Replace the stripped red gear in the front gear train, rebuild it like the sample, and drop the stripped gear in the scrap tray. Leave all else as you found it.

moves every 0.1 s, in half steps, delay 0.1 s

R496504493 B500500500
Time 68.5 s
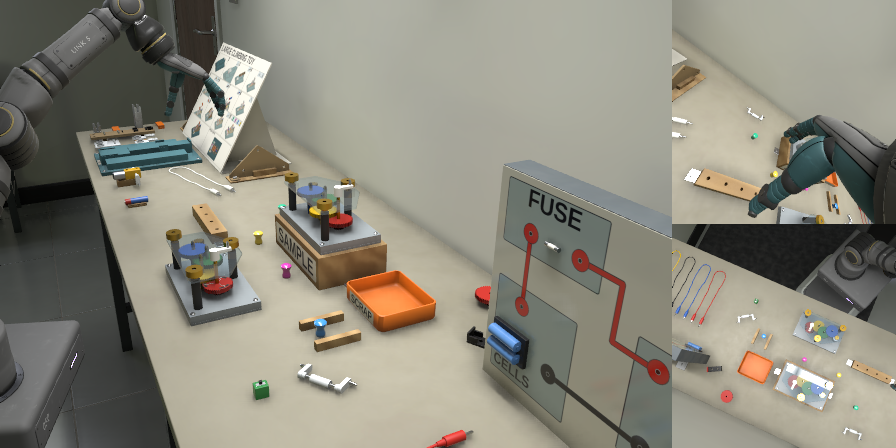C523 R430571555500600500599500511080t513490603i518589604m503590605e365567493

R496500493e514502504
R496488493e514490504
R495468494e514472504
R495450494e521458503
R495438494e532452504
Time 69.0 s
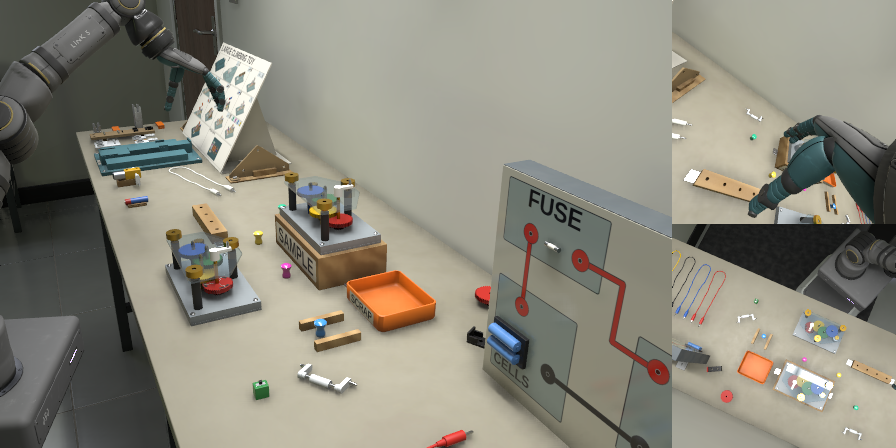C523 R430567555499600500599501511080t513490603i518589604m503590605e366565493

R495436494e534452502
R496438493e531452502
R496442493e523450502
R495448491e514450504
R495456491e498448504
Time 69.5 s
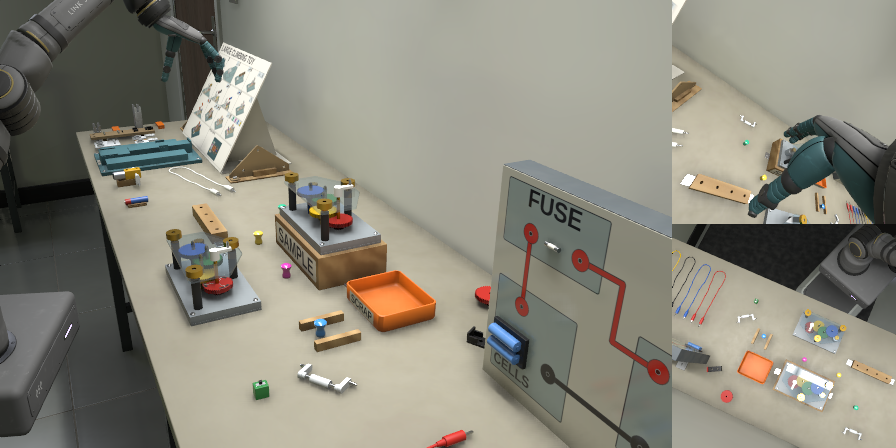C523 R430553555499600500599501511080t513490603i518589604m503590605e369553493

R493472492e488458505
Re494478505
hold
hold
R496504493
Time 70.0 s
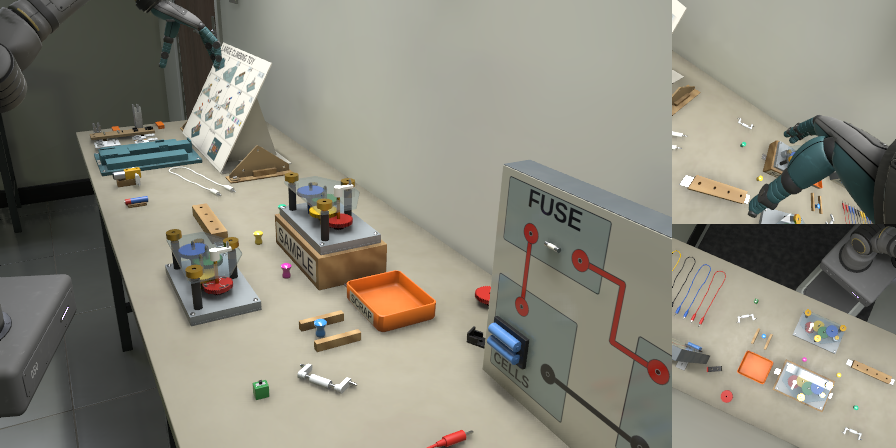C523 R430548555499600500599501511080t513490603i518589604m503590605e365544494

hold
hold
R495504491
R495498488502500499500
R494490481503500497500
R495478473507502496500
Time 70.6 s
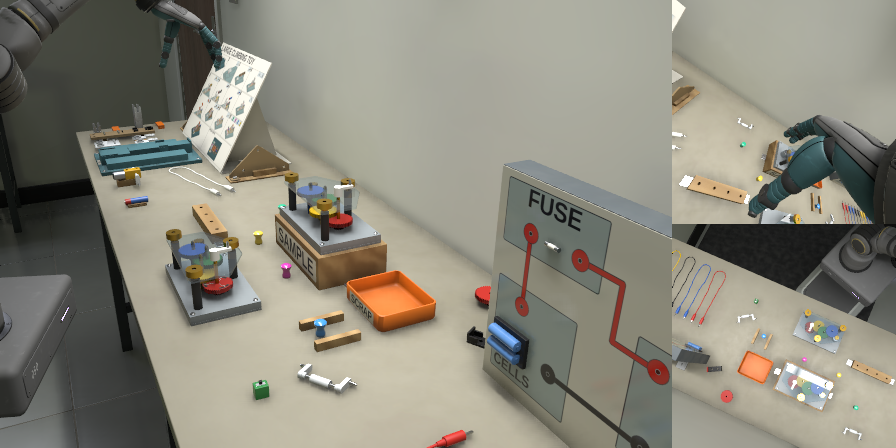C523 R430548554500600500599500511080t513490603i518589604m503590605e365544493

R496466461510504494500
R498454449513504494500e480484483
R501446433519506494500e475480477
R503442415523506496500e467474471
R510442396527508498500e463468458
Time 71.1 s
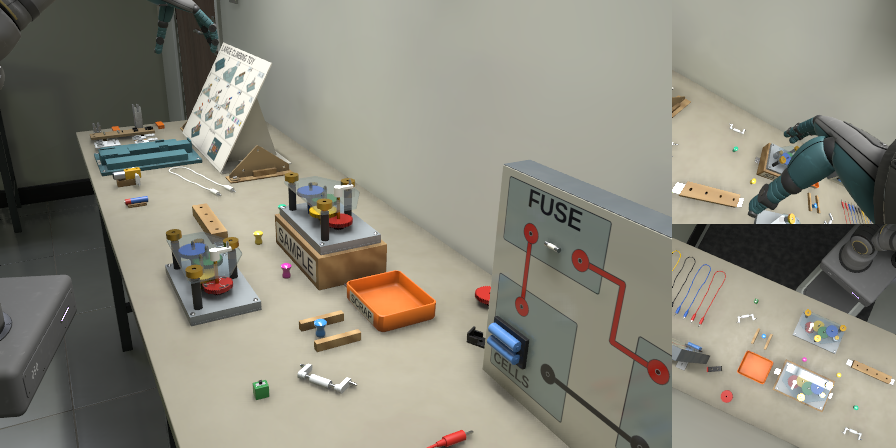C523 R431539546503600509600496508080t513490603i518589604m503590605e359540489

R518448374530510501500e461464449
R525464357531514502500e463464439
R531486346530518504500e464466434
R533512345524520503500e468470430
R535536348515520503500e474472427
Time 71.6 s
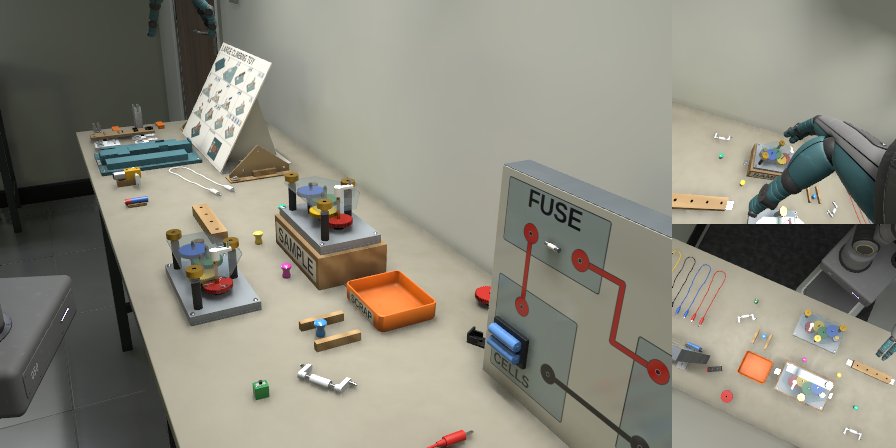C523 R436530520504595530600496499080t513490603i518589604m503590605e347532477

R533558358505518503500e481476426
R532578369498516504500e491478426
R531598383491514505500e500480426
R529612399485510505500e509482428
R522620415480504504500e516482433
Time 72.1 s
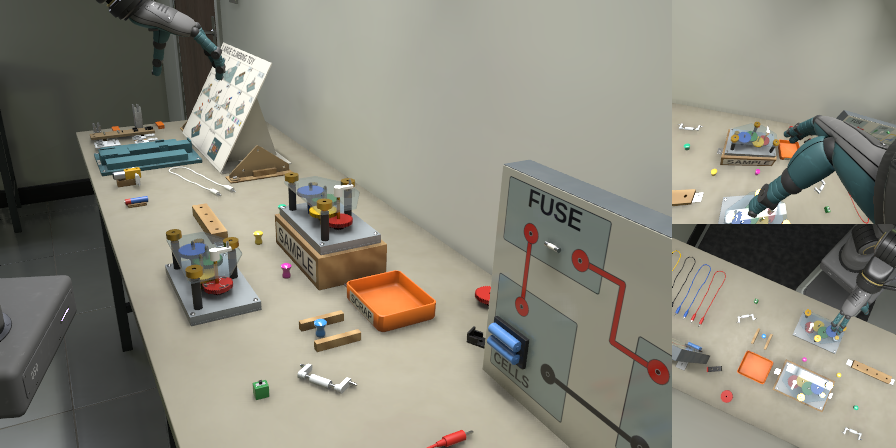C523 R444544492505594533599499487080t513490603i518589604m503590605e341527461

R515622432477498504500e521486439
R508618448474492504500e527486445
R504612462474488501500e532490454
R499606474474484501500e534490460
R496598483476482500500e535492467
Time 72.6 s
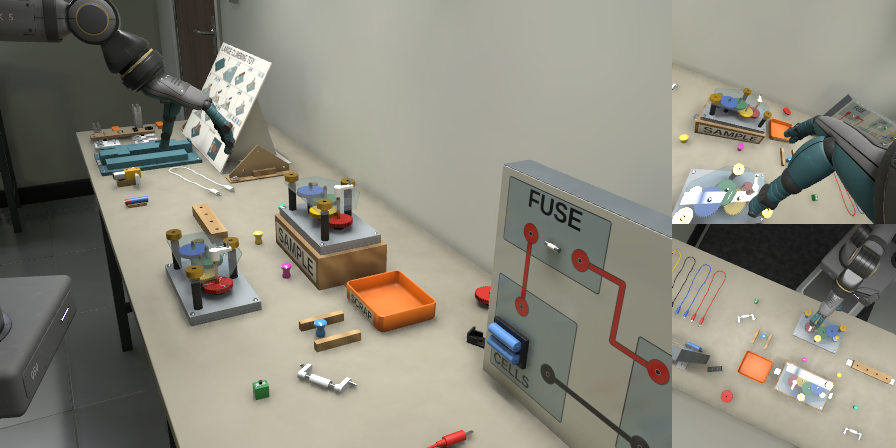C523 R447568480502599517600500490080t513490603i518589604m503590605e342525448

R491590489479482500500e536492474
R489580496482482500500e534494481
R487566498486484502500e532496488
R489552499490486501500e529496494
R490538498493488501500e524496498
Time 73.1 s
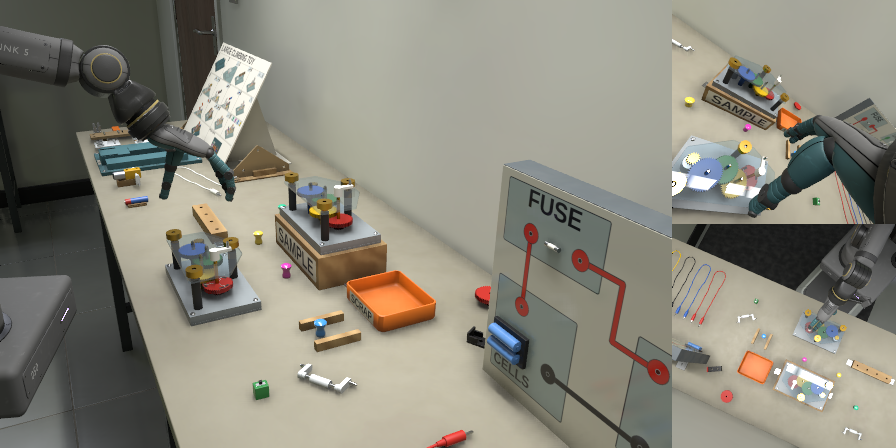C523 R445586478500600503600500503080t513490603i518589604m503590605e346524442

R492526499
R494512500497496500500
R496506498
hold
hold
hold
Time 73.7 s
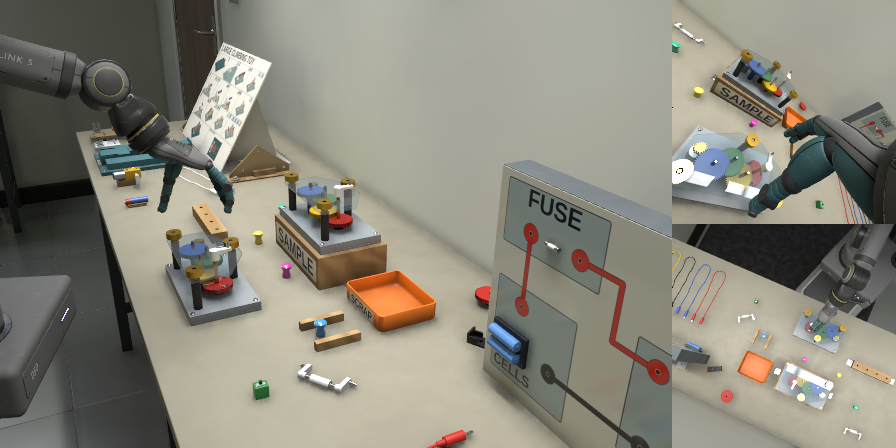C523 R444590478500600500600500508080t513490603i518589604m503590605e347524440

hold
hold
R496500495
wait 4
R502502493500524500500t500505501i500495501m500494500
R508502491500550500500t500511501i500489501m500489500
R514506488500572500500i500488501m500488500
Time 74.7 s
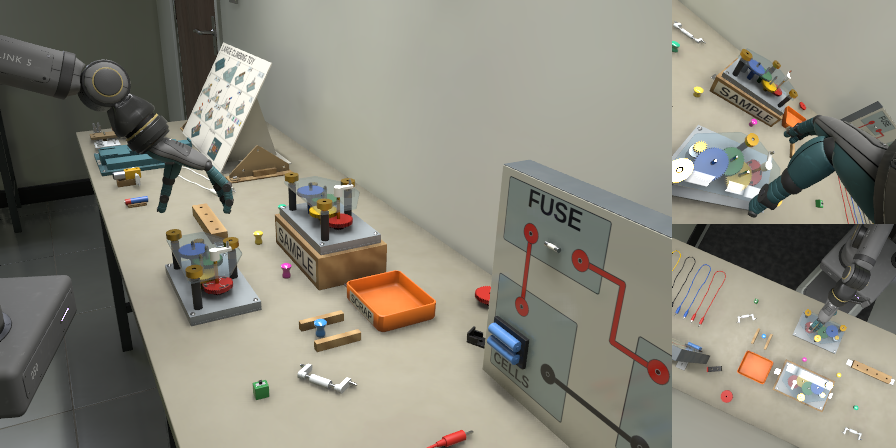C523 R444590478500600500600500505080t513490604i518588605m503589605e347524441

R515508487500578500500t500512500i500488500m500488500
R518512484500578500500t500512500i500489500m500488500
R519516486500578497500t500512500i500489500m500488500
R521520485500578497500t500513500i500489500m500488500
R519526486499578498500t500504500i500496500m500495500
